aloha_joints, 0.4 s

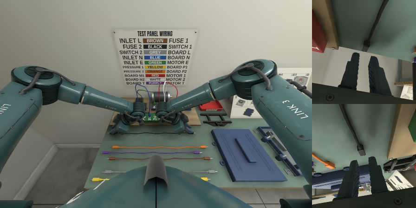R joints 95 8 -129 91 -93 96 -9, 425 -177 41, 1 -71 -71, 100 1 0, 17. L joints 93 19 -126 97 -101 99 -10, 423 226 41, 0 71 -71, -100 0 0, 17. Torso joints 423. Base. Head 0 43. Camera 112 0 517, 73 0 -68, 0 -100 0
[1.620, 0.328, -2.199, 1.686, -1.756, 1.726, -0.183, 0.15, 1.658, 0.144, -2.255, 1.588, -1.618, 1.676, -0.154, 0.15, 0.423, 0.000, 0.000, 0.000, 0.001, 0.752]

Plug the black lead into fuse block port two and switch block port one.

[1.607, 0.341, -2.212, 1.682, -1.772, 1.708, -0.190, 0.15, 1.647, 0.154, -2.266, 1.591, -1.635, 1.661, -0.150, 0.15, 0.423, 0.000, 0.000, 0.000, 0.000, 0.751]
